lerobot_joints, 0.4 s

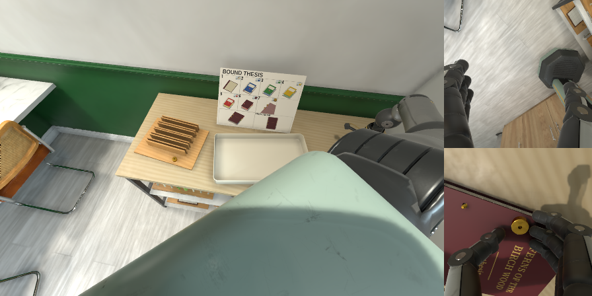R joints -26 66 30 36 -73 -13 93, 149 -803 831, 1 1 -100, 33 -94 -1, 33, tips 0 -27 145, 23 28 147, 0 24 146, -23 23 146. L joints 138 11 120 106 39 35 -121, 389 577 1133, 0 0 -100, 0 -100 0, 126, tips 0 76 145, 23 -74 147, 0 -74 147, -23 -74 147. Torso joints 840. Base. Head -32 58. Camera 112 -38 1552, 45 -27 -85, -52 -85 0
{"right_j1.pos": -26.4, "right_j2.pos": 65.9, "right_j3.pos": 29.9, "right_j4.pos": 35.8, "right_j5.pos": -73.3, "right_j6.pos": -12.7, "right_j7.pos": 92.9, "right_grip.pos": 26, "right_thumb_x.pos": 0.0, "right_thumb_y.pos": -27.3, "right_thumb_z.pos": 145.3, "right_index_x.pos": 23.0, "right_index_y.pos": 28.0, "right_index_z.pos": 147.0, "right_middle_x.pos": 0.0, "right_middle_y.pos": 23.8, "right_middle_z.pos": 146.2, "right_ring_x.pos": -23.0, "right_ring_y.pos": 23.0, "right_ring_z.pos": 146.1, "left_j1.pos": 137.5, "left_j2.pos": 11.1, "left_j3.pos": 120.0, "left_j4.pos": 106.1, "left_j5.pos": 38.6, "left_j6.pos": 34.6, "left_j7.pos": -120.7, "left_grip.pos": 100, "left_thumb_x.pos": 0.0, "left_thumb_y.pos": 75.7, "left_thumb_z.pos": 144.9, "left_index_x.pos": 23.0, "left_index_y.pos": -74.1, "left_index_z.pos": 146.5, "left_middle_x.pos": 0.0, "left_middle_y.pos": -74.1, "left_middle_z.pos": 146.5, "left_ring_x.pos": -23.0, "left_ring_y.pos": -74.1, "left_ring_z.pos": 146.5, "t1.pos": 840.4, "forward.pos": 0.0, "left.pos": 0.0, "turn_left.pos": 0.0, "pan.pos": -31.6, "tilt.pos": 58.3}

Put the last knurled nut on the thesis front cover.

{"right_j1.pos": -41.2, "right_j2.pos": 67.2, "right_j3.pos": 38.7, "right_j4.pos": 47.4, "right_j5.pos": -75.1, "right_j6.pos": -8.6, "right_j7.pos": 78.1, "right_grip.pos": 25, "right_thumb_x.pos": 0.0, "right_thumb_y.pos": -25.4, "right_thumb_z.pos": 145.3, "right_index_x.pos": 23.0, "right_index_y.pos": 24.1, "right_index_z.pos": 147.0, "right_middle_x.pos": 0.0, "right_middle_y.pos": 23.6, "right_middle_z.pos": 146.4, "right_ring_x.pos": -23.0, "right_ring_y.pos": 23.4, "right_ring_z.pos": 146.2, "left_j1.pos": 137.5, "left_j2.pos": 11.2, "left_j3.pos": 120.0, "left_j4.pos": 106.0, "left_j5.pos": 38.6, "left_j6.pos": 34.6, "left_j7.pos": -120.7, "left_grip.pos": 100, "left_thumb_x.pos": 0.0, "left_thumb_y.pos": 75.8, "left_thumb_z.pos": 144.9, "left_index_x.pos": 23.0, "left_index_y.pos": -74.1, "left_index_z.pos": 146.5, "left_middle_x.pos": 0.0, "left_middle_y.pos": -74.1, "left_middle_z.pos": 146.5, "left_ring_x.pos": -23.0, "left_ring_y.pos": -74.1, "left_ring_z.pos": 146.5, "t1.pos": 840.5, "forward.pos": -0.1, "left.pos": 0.1, "turn_left.pos": 0.0, "pan.pos": -31.4, "tilt.pos": 58.3}
